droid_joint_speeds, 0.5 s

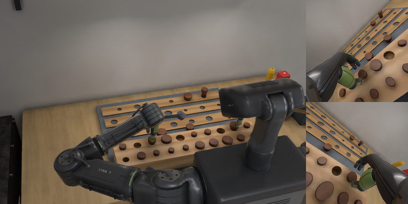R joints 82 59 -79 130 -128 84 -108, 447 -196 121, 5 0 -100, 100 -1 5, 39, tips 16 19 125, 24 73 125, 5 73 125, -10 43 57, -22 41 51. L joints 71 51 -66 129 51 -87 63, 448 152 119, 4 -1 -100, -99 15 -4, 34, tips 15 -22 124, 24 -72 125, 5 -69 125, -10 -42 57, -22 -41 52. Torso joints 402. Base. Camera -486 434 1035, 75 -23 -61, -27 -96 3

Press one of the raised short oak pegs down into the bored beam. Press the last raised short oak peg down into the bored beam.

[-0.03, -0.04, -0.01, -0.12, -0.03, -0.07, -0.06, 0.57, -0.002, 0.000, 0.000, 0.000, 0.000, 0.000, 0.000, 0.000, 0.000, 0.000, -0.006, 0.011, 0.000, 0.001, 0.011, -0.01, -0.07, -0.02, -0.11, -0.07, 0.03, -0.05, 0.63, 0.000, -0.003, 0.002, -0.002, -0.001, 0.000, 0.002, -0.001, 0.001, 0.000, 0.001, 0.010, 0.002, 0.004, 0.010, 0.000, 0.000, 0.000, 0.000]
